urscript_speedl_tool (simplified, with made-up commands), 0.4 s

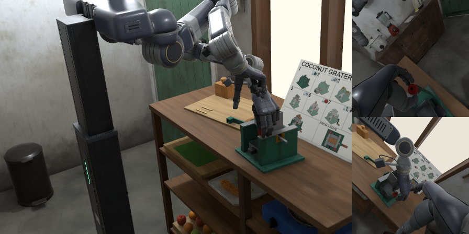R 174 562 1304, -1 100 0, 76 0 65, 96, tips 15 -12 123, 23 106 124, 6 106 125, -10 40 68, -22 39 62. L 230 719 1382, 1 100 -2, -23 2 97, 33, tips 15 -23 124, 23 -71 126, 7 -71 126, -10 -41 66, -21 -39 60. Base. Camera 870, -4 42 91, 99 10 0

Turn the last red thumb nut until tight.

right: speedl(in_tool([0.000, 0.000, 0.000, 0.00, 0.00, 0.00]), a=5)
right: rq_move(0)
right: set_thumb([0.000, 0.000, 0.000])
right: set_index([0.000, 0.000, 0.000])
right: set_middle([0.000, 0.000, 0.000])
right: set_ring([0.000, 0.001, -0.003])
right: set_little([0.001, 0.000, -0.003])
left: speedl(in_tool([0.013, 0.035, -0.100, 0.00, 0.00, -0.20]), a=5)
left: rq_move(168)
left: set_thumb([0.000, 0.000, 0.000])
left: set_index([0.000, 0.000, 0.000])
left: set_middle([0.000, 0.000, 0.000])
left: set_ring([0.000, 0.000, 0.000])
left: set_little([0.000, 0.000, 0.000])
set_base([0.000, 0.000, 0.000])
